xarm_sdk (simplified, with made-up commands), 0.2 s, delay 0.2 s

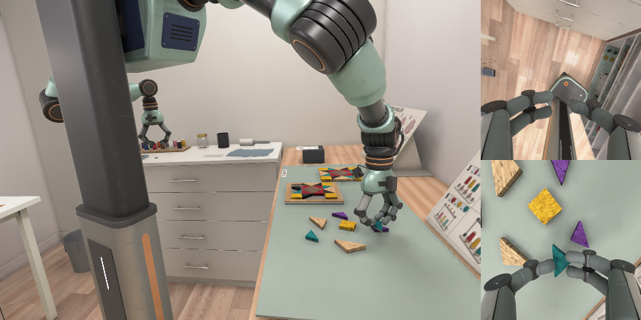R 247 -536 47, 0 0 -100, 82 -57 0, 14, tips 0 -16 130, 12 14 131, -12 14 131. L 287 315 211, 1 0 -100, 58 -81 1, 22, tips 0 20 130, 12 -19 131, -12 -19 130. Base. Camera -446 -623 390, 80 56 -24, 56 -83 -8
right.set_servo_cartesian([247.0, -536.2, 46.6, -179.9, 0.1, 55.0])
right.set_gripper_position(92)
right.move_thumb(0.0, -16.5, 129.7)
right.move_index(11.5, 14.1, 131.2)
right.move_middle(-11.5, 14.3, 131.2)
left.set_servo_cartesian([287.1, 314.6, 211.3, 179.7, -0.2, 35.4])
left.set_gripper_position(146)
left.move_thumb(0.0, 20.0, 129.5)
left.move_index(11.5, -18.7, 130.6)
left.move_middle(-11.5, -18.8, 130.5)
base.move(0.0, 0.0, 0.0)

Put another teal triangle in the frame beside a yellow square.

right.set_servo_cartesian([312.4, -467.0, 45.9, -179.9, -0.1, 58.7])
right.set_gripper_position(0)
right.move_thumb(0.0, -11.7, 126.9)
right.move_index(11.5, 10.3, 128.9)
right.move_middle(-11.5, 10.5, 128.9)
left.set_servo_cartesian([287.3, 314.8, 211.1, 179.6, -0.2, 35.4])
left.set_gripper_position(148)
left.move_index(11.5, -18.5, 130.6)
left.move_middle(-11.5, -18.5, 130.4)
base.move(-0.1, -0.2, 0.0)
